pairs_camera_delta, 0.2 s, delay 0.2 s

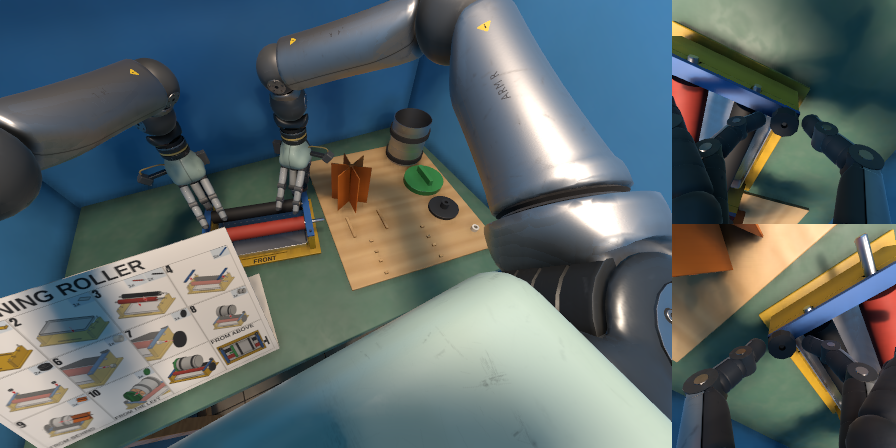R -96 -108 687, 1 62 78, -27 75 -60, 35, tips 0 -27 145, 23 102 129, 0 25 146, -23 101 130. L -348 -65 657, 3 63 77, -54 -64 55, 35, tips 0 27 145, 23 -100 131, 0 -26 147, -23 -102 130. Base. Head -27 54. Camera 1414, 0 -59 -81

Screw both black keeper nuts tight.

R: position x=+2 y=+1 z=+0 rotation rx=+0.0 ry=-25.7 rz=-35.1 grip=+1 thumb thumb_x=+0 thumb_y=+1 thumb_z=+0 index index_x=+0 index_y=+0 index_z=+0 middle middle_x=+0 middle_y=+0 middle_z=+0 ring ring_x=+0 ring_y=+2 ring_z=-1 | L: position x=+0 y=+0 z=+0 rotation rx=+0.1 ry=-25.7 rz=-35.1 grip=+1 thumb thumb_x=+0 thumb_y=+0 thumb_z=+0 index index_x=+0 index_y=-3 index_z=-3 middle middle_x=+0 middle_y=-1 middle_z=+0 ring ring_x=+0 ring_y=+0 ring_z=+0 | base forward=+0 left=+0 turn_left=+0.0
